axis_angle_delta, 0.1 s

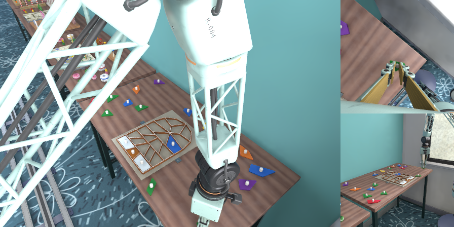R 573 -164 63, 0 0 -100, -86 -51 0, 13. Base. Camera 278 -363 863, 45 60 -66, 80 -60 0

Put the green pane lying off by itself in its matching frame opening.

position: 0.5 2.2 2.3; rotation: 0.00 0.00 1.00 5.0; gripper: 1.2
